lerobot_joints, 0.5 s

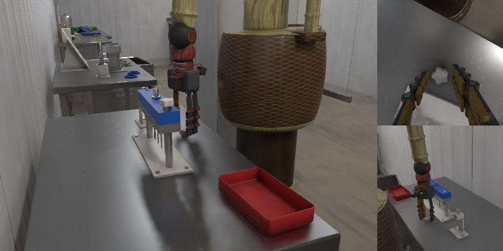R joints -27 24 49 99 0 7 -3, 401 187 36, 0 0 -100, -50 86 0, 48. Torso joints 383. Camera 689 1180 389, -28 -91 -32, -96 30 -2
{"j1.pos": -26.6, "j2.pos": 24.4, "j3.pos": 49.4, "j4.pos": 99.2, "j5.pos": -0.4, "j6.pos": 6.9, "j7.pos": -3.2, "grip.pos": 37, "t1.pos": 383.1}

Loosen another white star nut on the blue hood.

{"j1.pos": -28.3, "j2.pos": 12.0, "j3.pos": 43.5, "j4.pos": 106.0, "j5.pos": -0.8, "j6.pos": 18.3, "j7.pos": 36.3, "grip.pos": 37, "t1.pos": 383.3}
